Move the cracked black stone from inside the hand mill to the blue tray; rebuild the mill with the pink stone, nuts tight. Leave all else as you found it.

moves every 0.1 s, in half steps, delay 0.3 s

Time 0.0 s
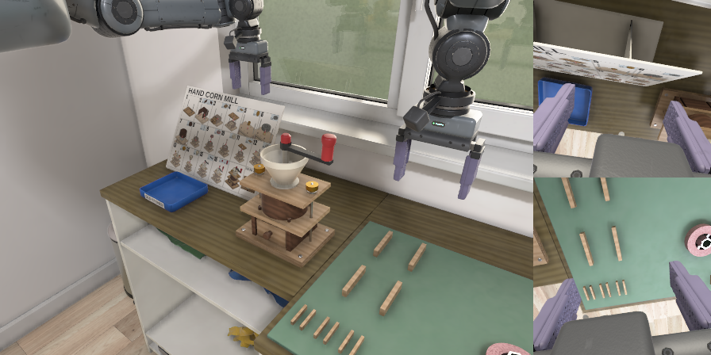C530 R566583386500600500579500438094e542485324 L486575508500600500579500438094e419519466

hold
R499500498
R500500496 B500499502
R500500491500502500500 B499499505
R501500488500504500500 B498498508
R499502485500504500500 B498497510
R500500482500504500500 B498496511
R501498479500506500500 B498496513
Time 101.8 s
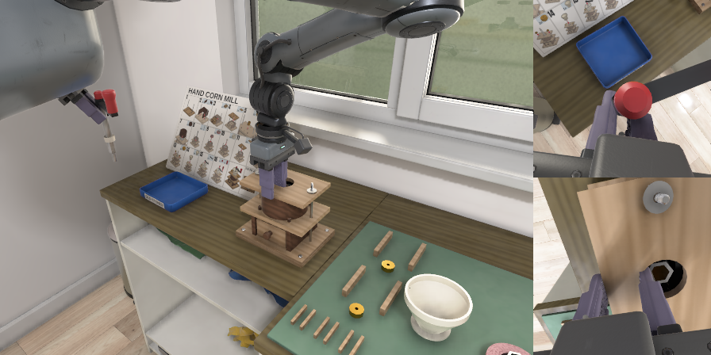C530 R501611430500600501562499579034e549509384 L392584482557582507512500401015e293501439

hold
R500488500
R500476500
R501464503
R502456501
R505452498e507470495
R512454495
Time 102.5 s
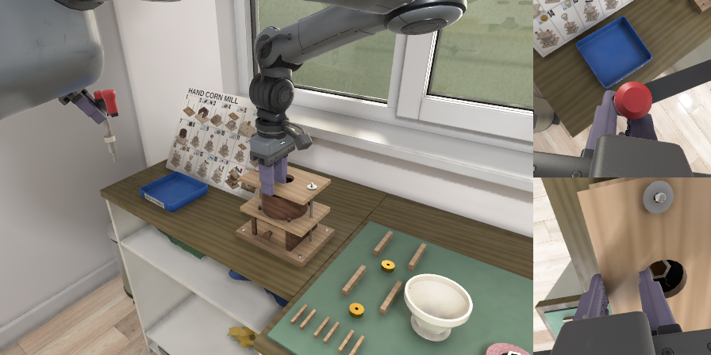C530 R501608430500600501562500579034e549508384 L392584482557582507512500401015e293501439

R526466490
R538480482
R546490480
R547496478
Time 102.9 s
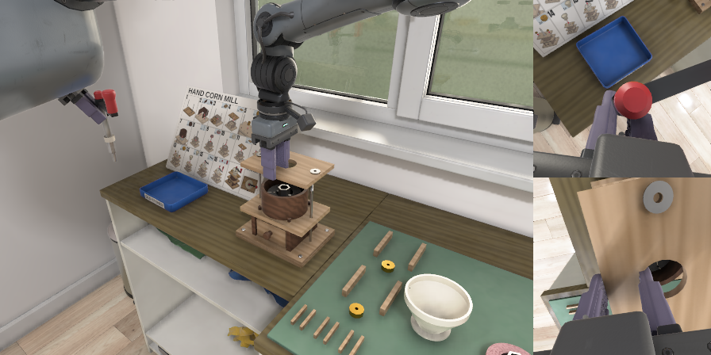C530 R503598429500600501562499579034e551503382 L392583482557582507512500401015e293501439

R547500478
R547500478
R547498478
R547498478
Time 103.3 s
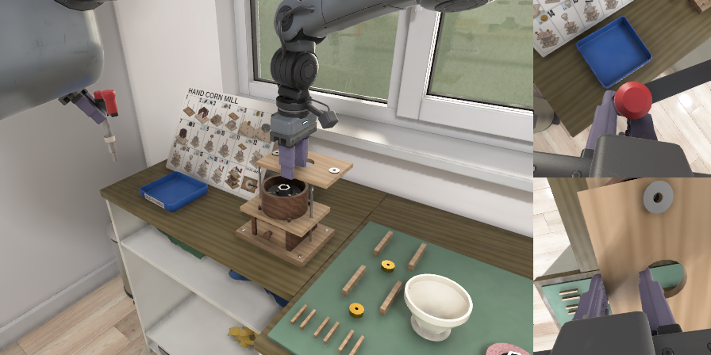C530 R512596424500600501562500579034e555501372 L392583482557582507512500401015e293501439

R547500478
R547500478
R548498479
R548498479
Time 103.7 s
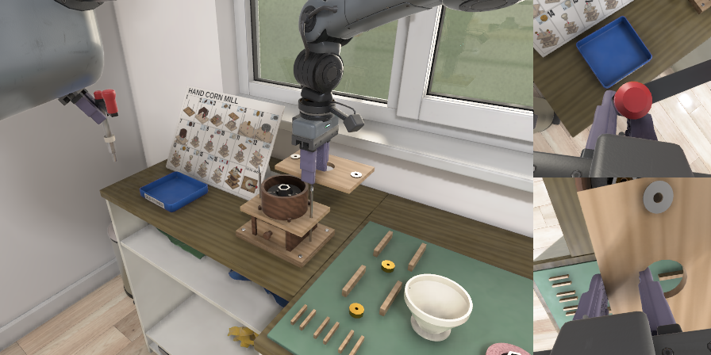C530 R523596419500600500562500579034e558500362 L392584482557582507512500401015e293501439

R547498478
R544500479
R547502478
R548504479
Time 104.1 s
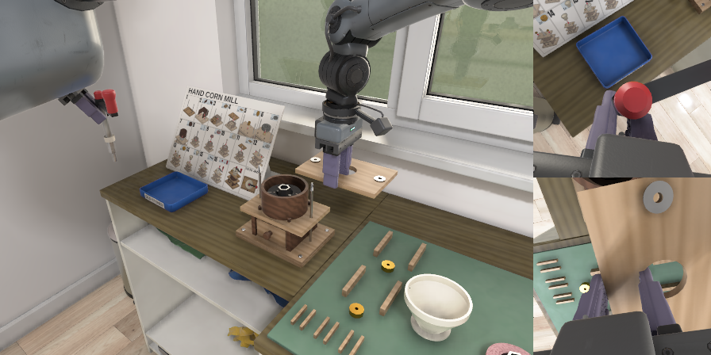C530 R533596414500600501562500579034e559499353 L392584482557582507512500401015e293501439

R547504478
R546506480
R546508480
R547510478
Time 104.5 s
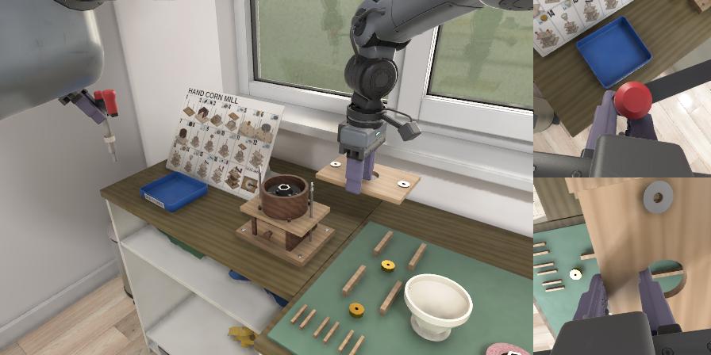C530 R543597409500600500562500579034e559498345 L392584482557582507512500401015e293501439

R544512479
R544512479
R544514479
R546514480
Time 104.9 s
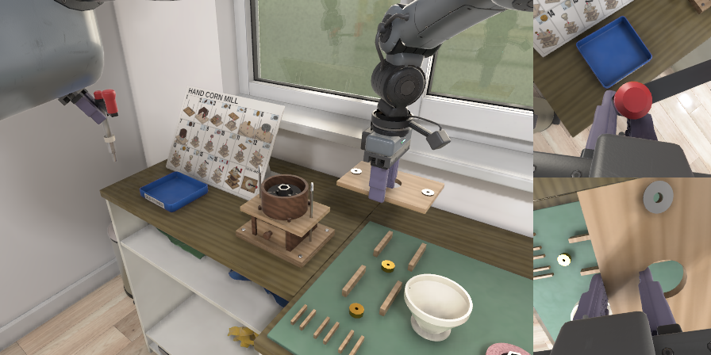C530 R553599404500600500562500579034e559497339 L392584482557582507512500401015e293501439

R546516480
R544516479
R543516481
R544516479
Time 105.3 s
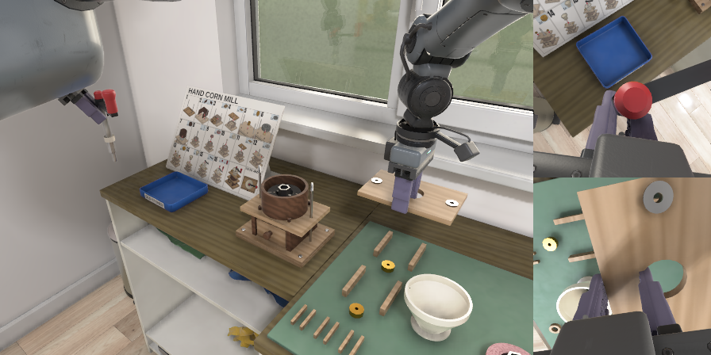C530 R563602399500600500562500579034e559497335 L392584482557582507512500401015e293501439

R544516479
R544514479
R545514481501500498500
R544516479
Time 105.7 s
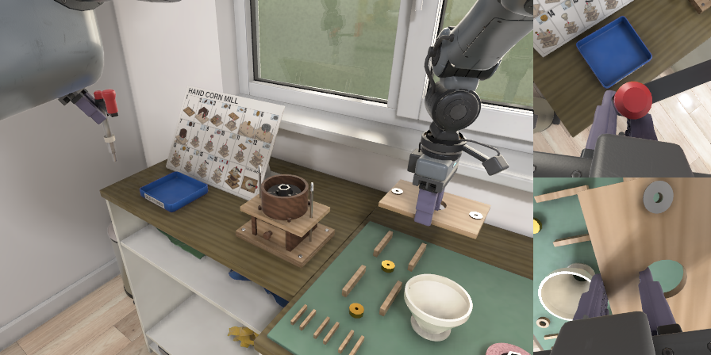C530 R573606395500600500562500579034e558498334 L392584482557582507512500401015e293501439

R544516479
R543516481
R542520482e504500514
R539526483
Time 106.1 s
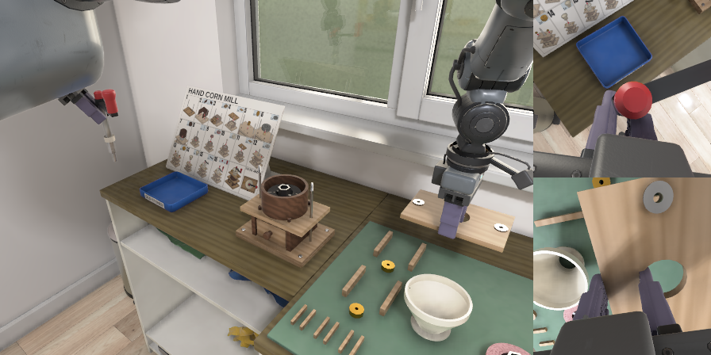C530 R583610390500600501562500579034e558498334 L392584482557582507512500401015e293501439

R535532487
R523542488
R513546493
R506548497
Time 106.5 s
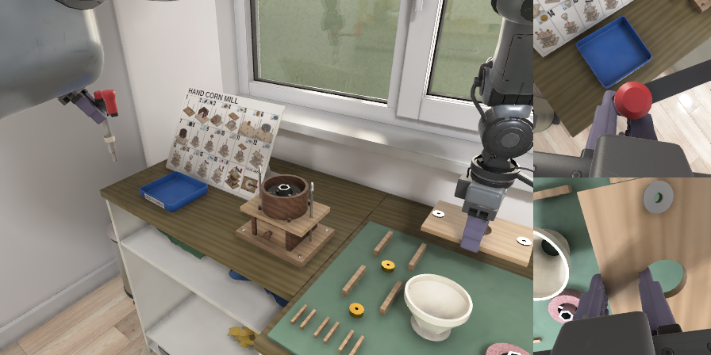C530 R592615386500600501562500579034e559499336 L392583482557582507512500401015e293501439

R503550499
R500550500
R499550502
R502550501
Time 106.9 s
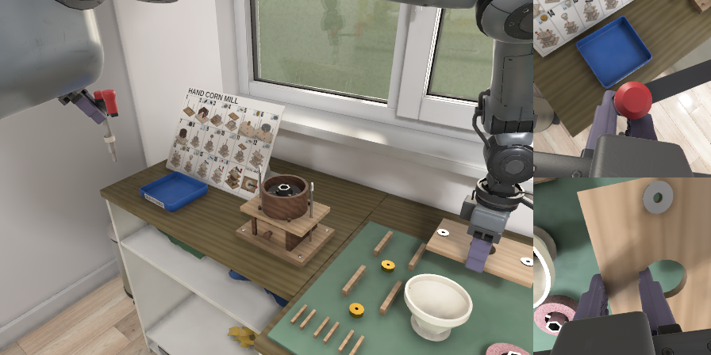C530 R594625384500600501562500579034e559503342 L392584482557582507512500401015e293501439

R502548501
R500542500
R500534500
R500524500
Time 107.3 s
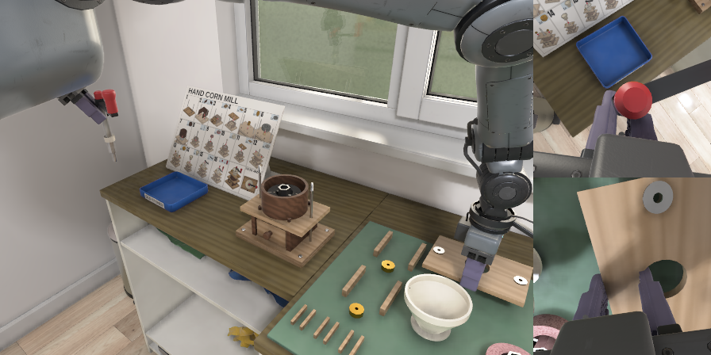C530 R594637384500600501562500579034e557510349 L392584482557582507512500401015e293501439

R501518503
R502514501
hold
hold
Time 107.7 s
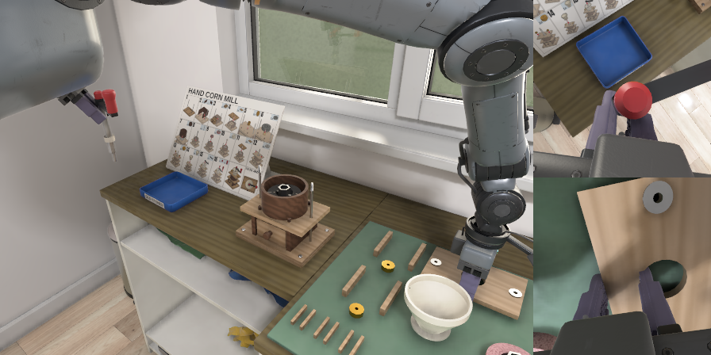C530 R594644384500600501562500579034e556516353 L392584482557582507512500401015e293501439

hold
hold
R499502502500500500522
hold
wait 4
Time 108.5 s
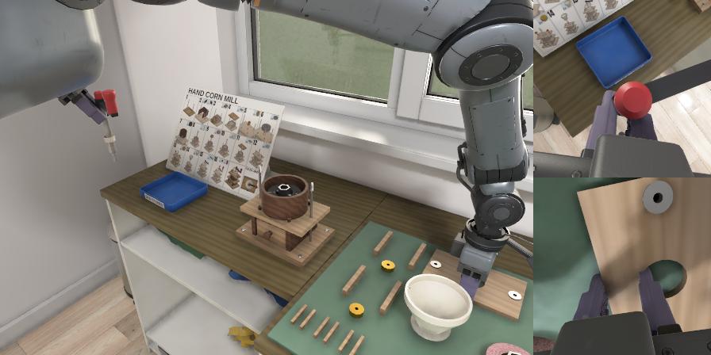C530 R594645384500600500562500579034e555517354 L392584482557582507512500401015e293501439

R497494496
R497478496
R498454503
R491434509
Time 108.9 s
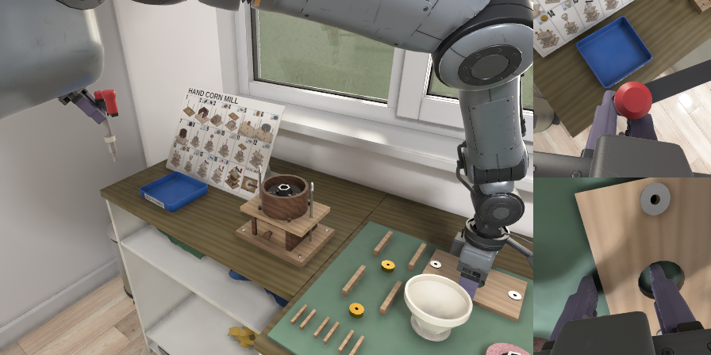C530 R594645385500600500562500579056e555517354 L392584482557582507512500401015e293501439

R470428520500504500484
R445430533500510500500
R429436545499514502500
R424440547499516502500e503468486
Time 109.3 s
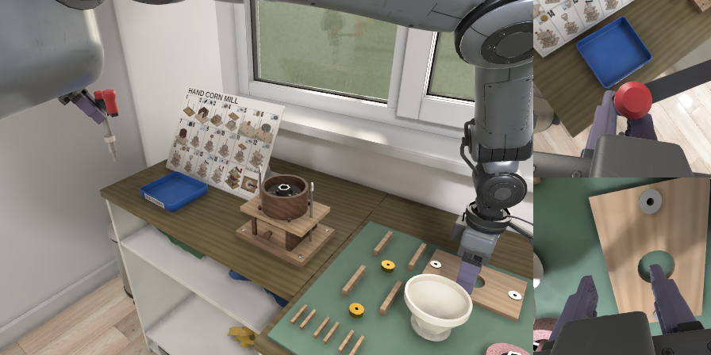C530 R592634385501600501562499578056e557510349 L392583482557582507512500401015e293501439

R421442547499516502500e502478492
R420444549500514500500e502484497
R421444547500514500500
R423442548499514502500
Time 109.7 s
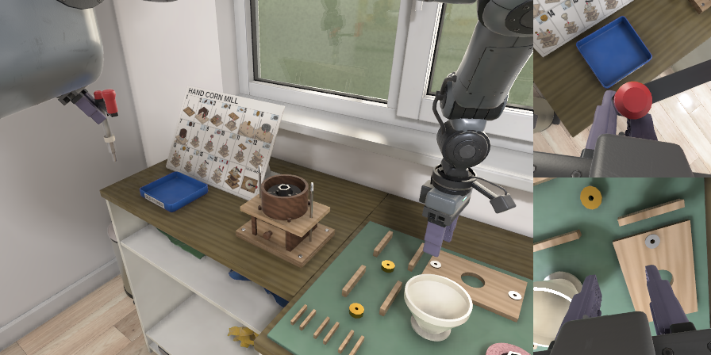C530 R577620395500600501570499571041e559502342 L392583482557582507512500401015e293501439

R423444548499514502500
R420446549499514502500
R417452550499514502500
R413462552500516500500
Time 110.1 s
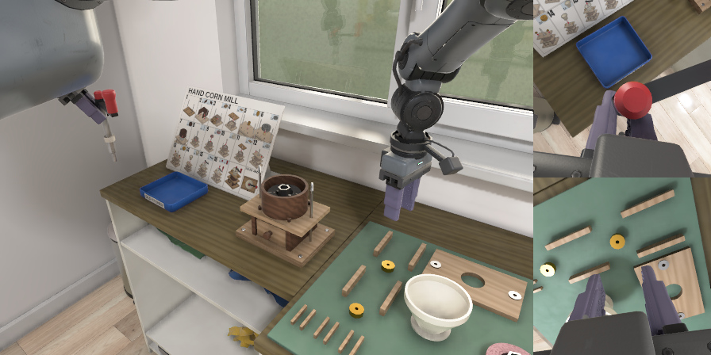C530 R560607405501600500578499563040e559499342 L392584482557582507512500401015e293501439

R411476556500516500500
R409490557499514502500e491502582
R407502556499514502500
R409508557500514500500
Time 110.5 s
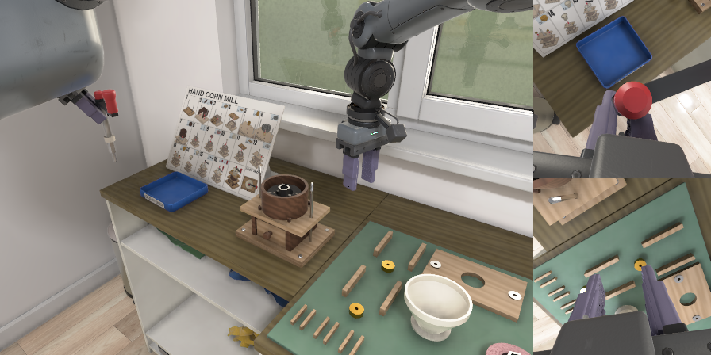C530 R541597417501600500584499554040e559499350 L392584482557582507512500401015e293501439

R410512555500514500500
R413512552500514500500
R429510541500510500500
R451506530502506501500
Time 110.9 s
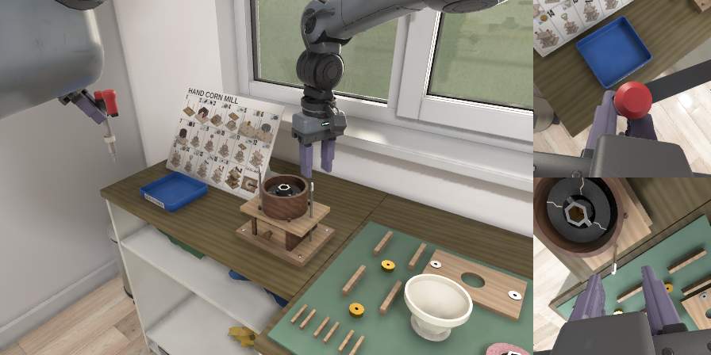C530 R521598429501600500590499545040e556501369 L392584482557582507512500401015e293501439

R474502518502504501500
hold
R499500502
hold
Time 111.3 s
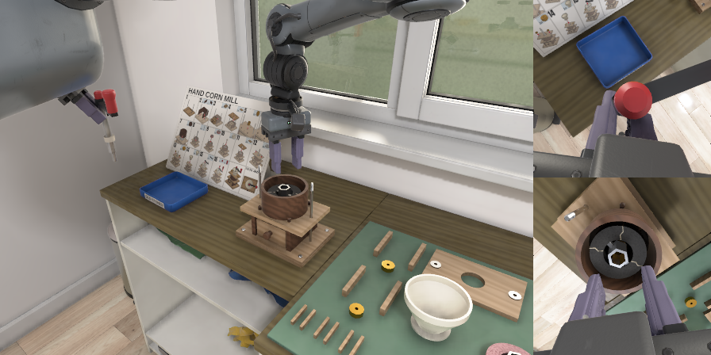C530 R507600437500600500592499538040e550504383 L392584482557582507512500401015e293501439

hold
R498516499e497500505
R498532499
R498538499
R498538499
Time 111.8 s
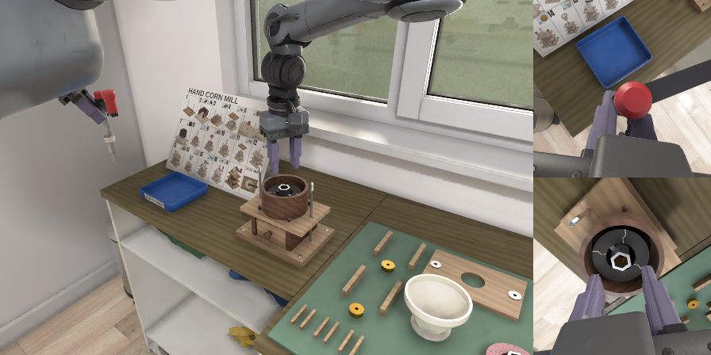C530 R507600438500600501593499538040e549505384 L392584482557582507512500401015e293501439

R500536500
R500534500
R500530500500502500500
R500526500
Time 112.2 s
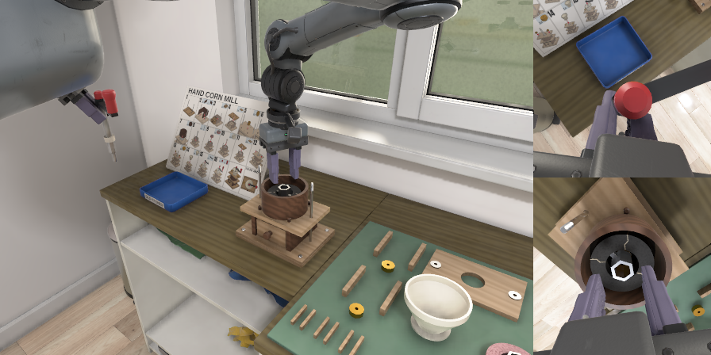C530 R507607437500600500593500538040e548508385 L392584482557582507512500401015e293501439

R502516501500500500500
hold
hold
R499498502500500500460
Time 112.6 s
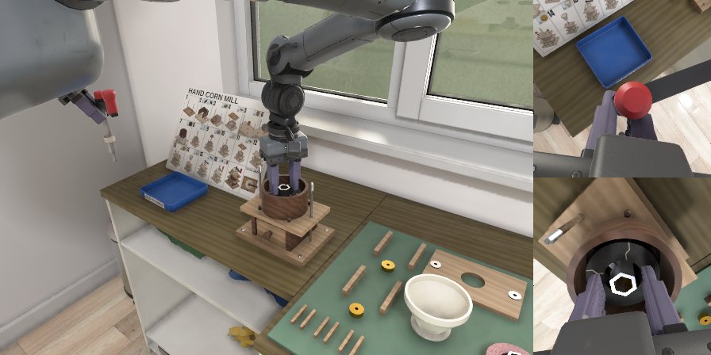C530 R507614437500600500593500537040e547511386 L392584482557582507512500401015e293501439

hold
hold
hold
hold
hold
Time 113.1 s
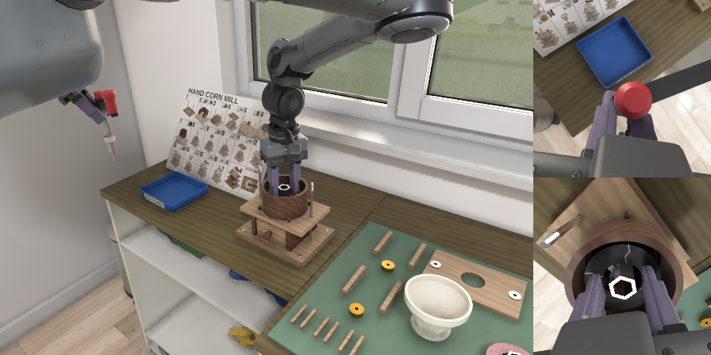C530 R507615437500600500593500537040e547511386 L392584482557582507512500401015e293501439

hold
hold
R500482500
R500464500
R501450503
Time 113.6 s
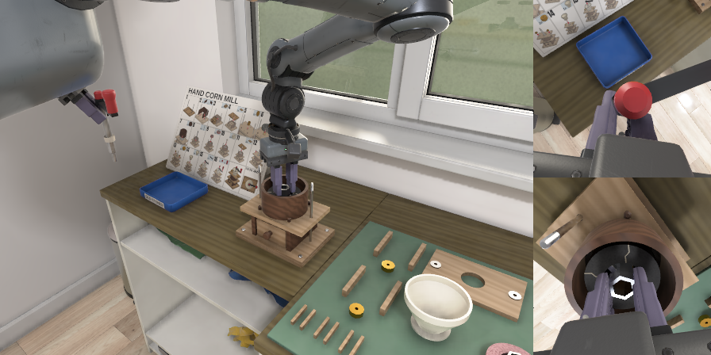C530 R507615437500600500593500537024e547511386 L392584482557582507512500401015e293501439

R502442501
R500432500e509464496
R499430502e506454501
R501440503e505450503
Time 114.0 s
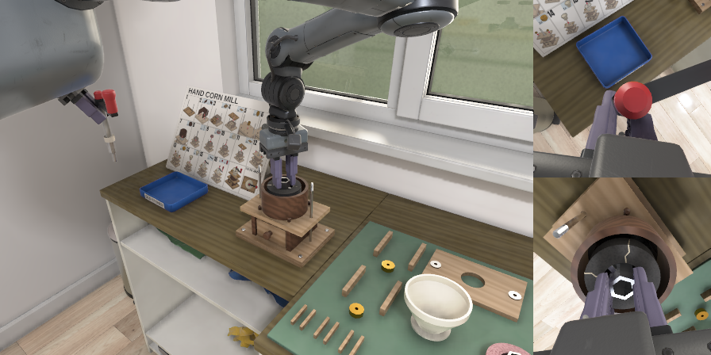C530 R507608437500600500593500537024e548509385 L392584482557582507512500401015e293501439

R502458501e503458502
R501478498e502476501
hold
hold
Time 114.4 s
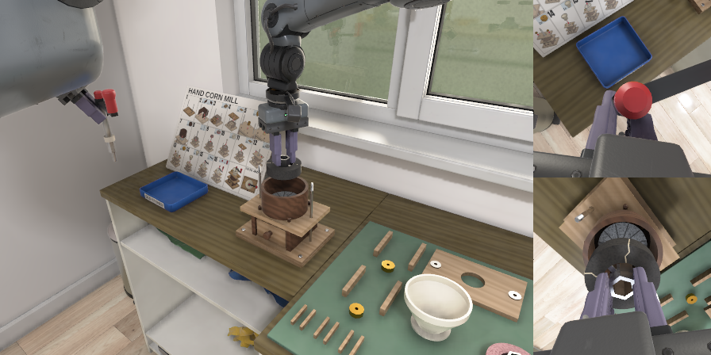C530 R506594437500600500593500537024e550499385 L392583482557582507512500401015e293501439

hold
B500501500
B503509500
B509523500
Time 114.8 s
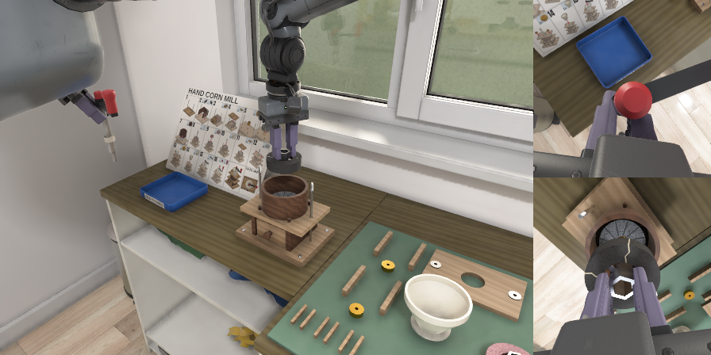C530 R507592437500600500593500537024e550496385 L392583482557582507512500401015e293501439

B514536500
B516542500
B515540500
B511529500
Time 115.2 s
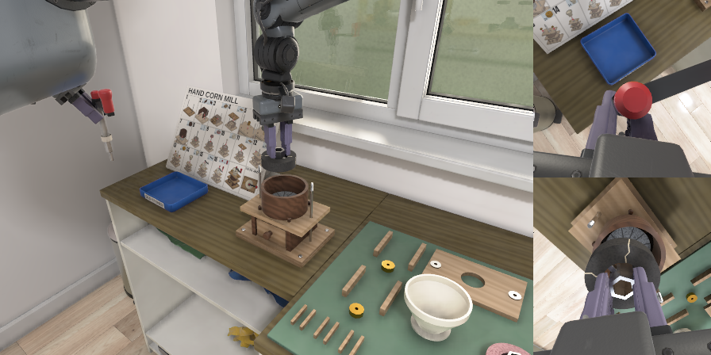C530 R502592441500600500593500537024e546496388 L387584486557582507512500401015e289501442

B505513500
hold
hold
hold
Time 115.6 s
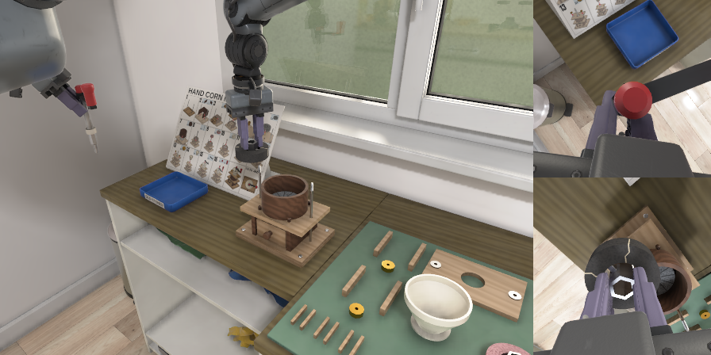C530 R488592452500600500593500537024e532496399 L373583497557582507512500401015e275501453

hold
R499498502
hold
hold
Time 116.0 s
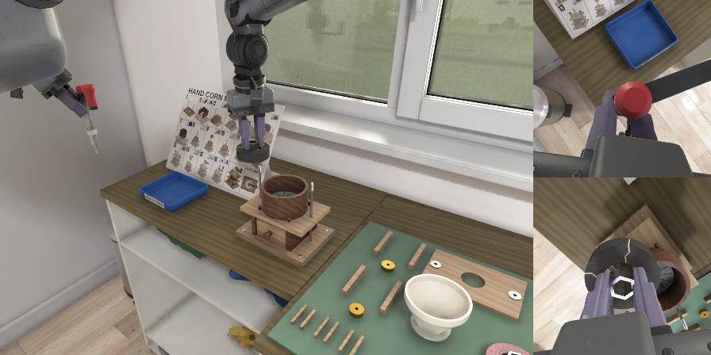C530 R489592451500600500593500537024e532496399 L374584496557582507512500401015e275501453

R486498508500496500500
R467498518500492500500
R446500532500486500500e466494557
R429504541500482500500e452486574
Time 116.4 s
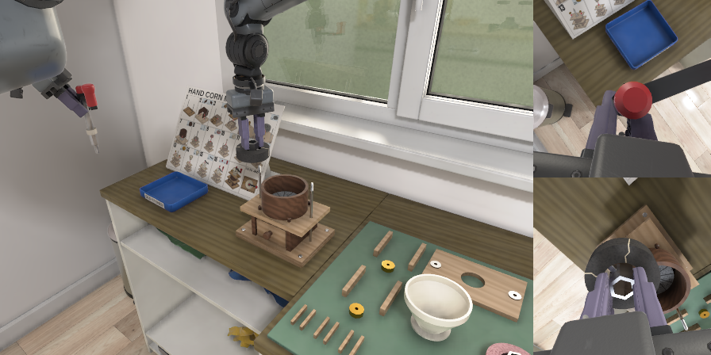C530 R489592451500600500593500538024e532496399 L374584496557582507512500401015e275501453

R423512548500480500500e443496578
R421522547500480500500e438512573
R424530547502476501500e439516564
R427536549502472501500e435522560
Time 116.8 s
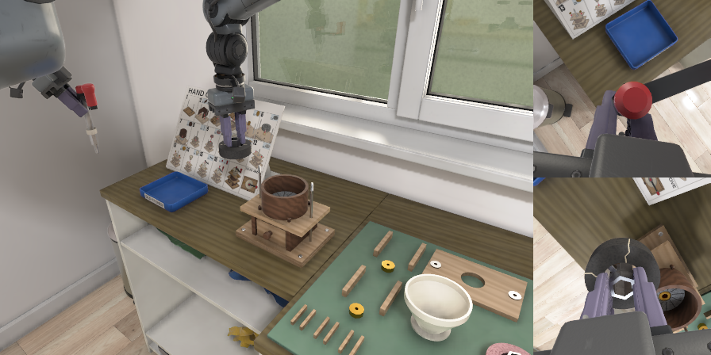C530 R476593459500600500588500548024e525495410 L374584496557582507512500401015e275500453

R429542550500472500500e430524555
R427548549500474500500
R427550549502476501500
R426548550502476501500
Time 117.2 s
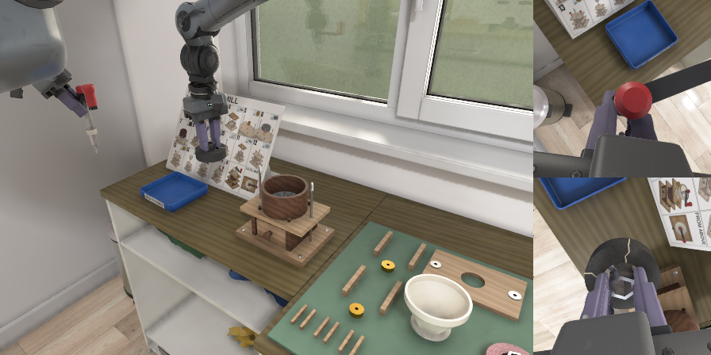C530 R459600469500600500577500564024e511499425 L374583496557582507512500401015e275501453

R426550550500476500500
R427550549500476500500
R432546547502476501500
R441540540503478499500
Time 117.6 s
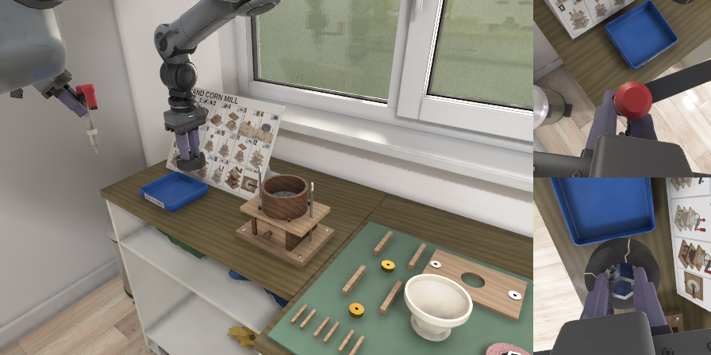C530 R443612480500600500563500577024e493506436 L374584496557582507512500401015e275501453

R456528530501486498500
R472516521500492500500
R489508512
R498502503502498501500
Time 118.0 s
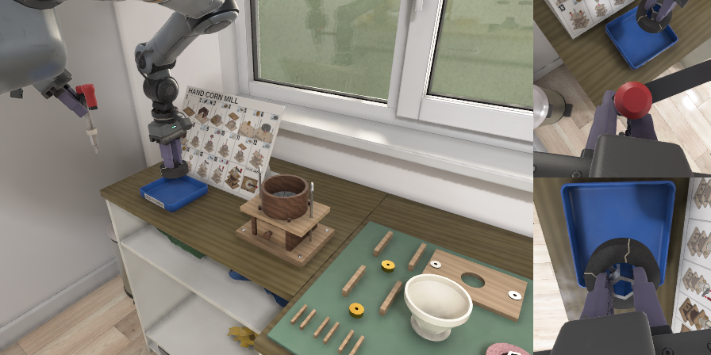C530 R428622489500600500549500587024e472514441 L374584496557582507512500401015e275501453

R500498500
hold
hold
hold
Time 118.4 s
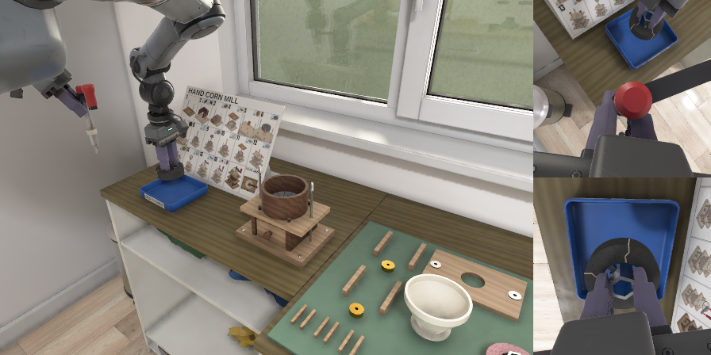C530 R426624491500600500547500588024e465516442 L374584496557582507512500401015e275501453

R502518501
R502536501
R498548499
R499550502
R499546502
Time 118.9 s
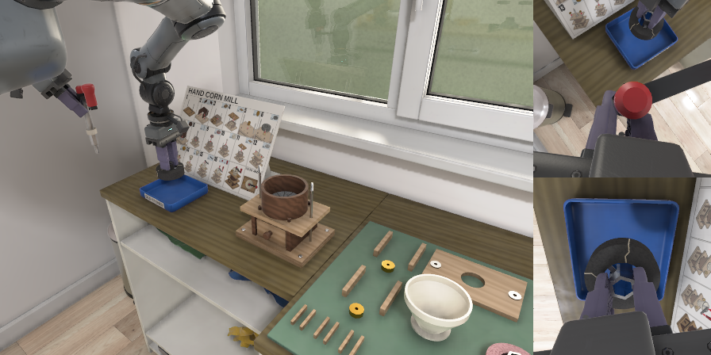C530 R426625491500600500547500588024e465517441 L374584496557582507512500401015e275501453

R500536500
R499524502
R499514502
R502506501
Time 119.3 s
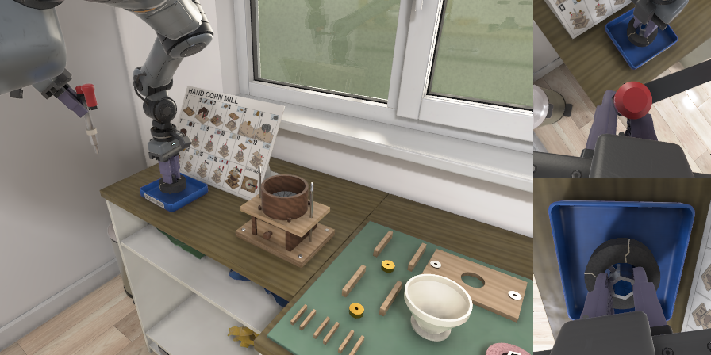C530 R426636491499600500547500588024e458525439 L374584496557582507512500401015e275501453

hold
hold
R499500502
hold
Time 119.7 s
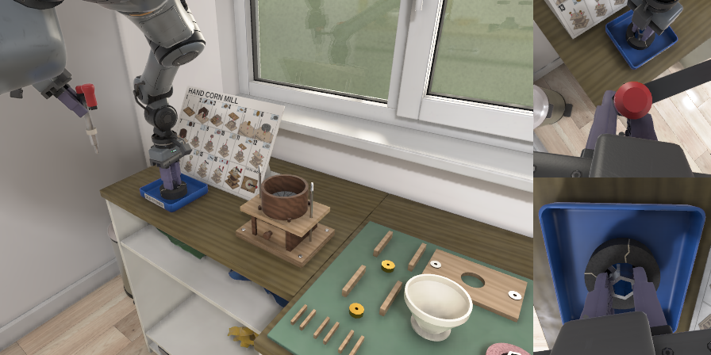C530 R426640491500600500547500588024e455528438 L374584496557582507512500401015e275501453

hold
R499502502500500500516
hold
hold
hold
